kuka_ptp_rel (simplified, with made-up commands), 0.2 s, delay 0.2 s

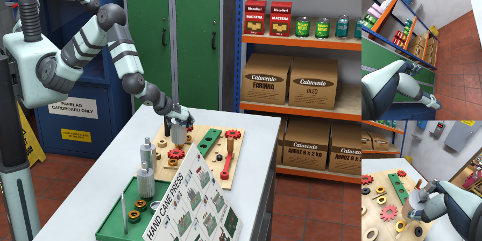R joints 147 24 -68 115 -61 -3 -13, 388 -476 180, 16 37 -92, 91 -41 -1, 46, tips 13 10 105, 20 68 105, 5 68 105, -9 36 47. L joints 151 54 44 119 60 0 -31, 490 274 246, 0 0 -100, -100 0 0, 81, tips 13 10 103, 18 -89 104, 3 -89 105, -11 -90 102. Torso joints 787. Base. Camera -357 -1832 1013, 43 77 -47, 87 -50 -3

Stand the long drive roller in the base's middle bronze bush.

R: PTP_REL {A1 2.87, A2 0.50, A3 -5.47, A4 -1.31, A5 0.54, A6 -1.35, A7 2.77}
R: GRIP(30.8)
L: PTP_REL {A1 -0.03, A2 0.09, A3 -0.05, A4 -0.08, A5 -0.05, A6 0.00, A7 -0.15}
